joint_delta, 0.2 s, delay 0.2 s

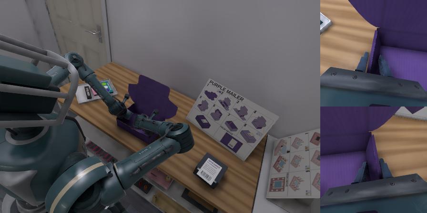R joints 100 18 -126 102 49 -64 90, 540 -91 33, 63 -11 -77, 14 -96 25, 34. L joints 102 22 -127 109 50 -73 106, 510 133 38, 60 24 -77, 14 -97 -19, 31. Torso joints 341. Base. Camera 3 -446 821, 61 41 -68, 64 -76 10

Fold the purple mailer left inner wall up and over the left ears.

R490498494493484503510499 L493497498490505492490499 T501
